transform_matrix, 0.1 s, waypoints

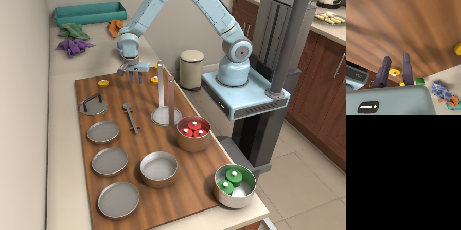R 551 -55 933, 1 0 -100, 87 -50 0, 27. Base. Camera 730 971 1544, -27 -74 -62, -94 34 0
matrix: 0.497 0.868 0.005 0.551 0.868 -0.497 0.003 -0.055 0.005 0.003 -1.000 0.933; gripper: 0.027
base: 0.000 0.000 0.000

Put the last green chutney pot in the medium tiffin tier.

matrix: 0.489 0.872 0.001 0.517 0.872 -0.489 -0.004 -0.149 -0.003 0.002 -1.000 0.933
